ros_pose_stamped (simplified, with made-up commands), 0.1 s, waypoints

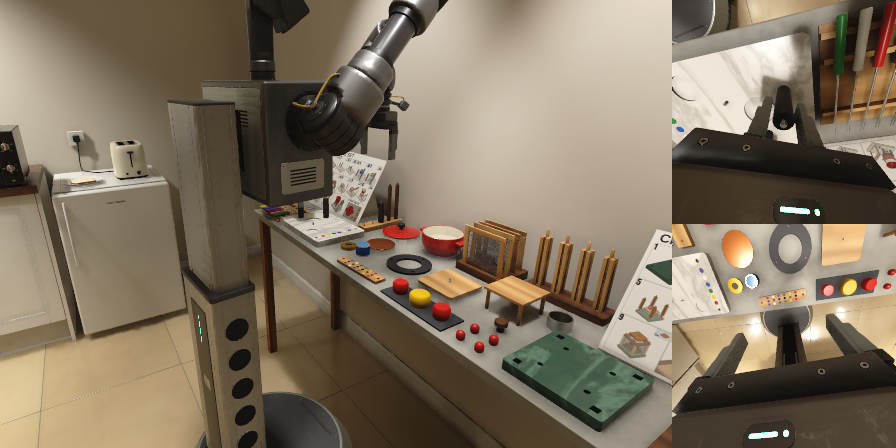R 382 -60 382, 0 0 -100, 0 -100 0, 110. L 440 469 90, 1 0 -100, 49 87 0, 32. Base. Camera -449 -950 587, 57 75 -33, 80 -61 0
right_pose: {position: {x: 0.3815, y: -0.0603, z: 0.3821}, orientation: {x: -1.000, y: 0.000, z: 0.000, w: 0.000}}
right_gripper: {position: 0.1100}
left_pose: {position: {x: 0.4396, y: 0.4689, z: 0.0900}, orientation: {x: 0.254, y: 0.967, z: 0.000, w: 0.003}}
left_gripper: {position: 0.0321}
base: {forward: 0.0000, left: 0.0000, turn_left: 0.000}

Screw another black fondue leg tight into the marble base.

right_pose: {position: {x: 0.3809, y: -0.0609, z: 0.3825}, orientation: {x: -1.000, y: 0.000, z: 0.000, w: 0.000}}
left_pose: {position: {x: 0.4398, y: 0.4682, z: 0.0897}, orientation: {x: -0.179, y: 0.984, z: 0.000, w: 0.003}}
left_gripper: {position: 0.0315}
